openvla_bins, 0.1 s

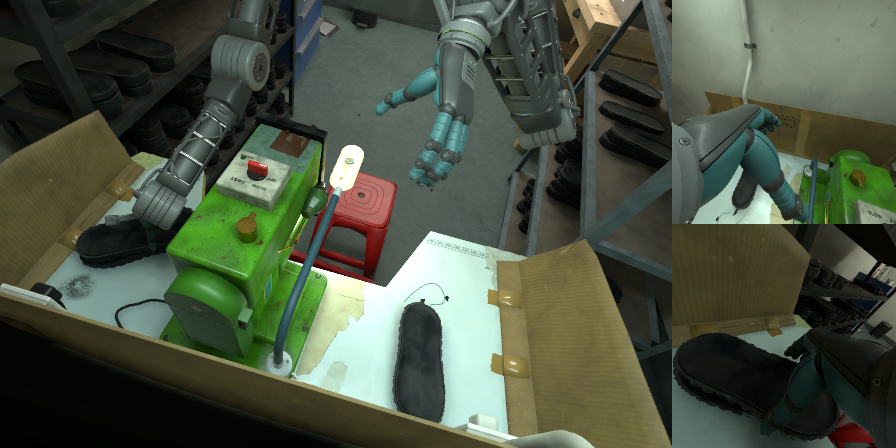R -445 3 851, -33 61 72, -37 -78 50, 96, tips 15 -12 123, 21 104 125, 4 108 124, -13 110 120. L 85 -114 492, -64 57 51, -28 -80 54, 96, tips 15 21 118, 21 -115 119, 4 -116 120, -13 -116 117. Camera 796, 12 -59 -80

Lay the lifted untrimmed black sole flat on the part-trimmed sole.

129 120 119 128 128 128 255 128 129 128 128 128 128 128 128 128 128 128 128 128 128 128 128 128 128 255 128 128 128 128 128 128 128 128 128 128 128 128
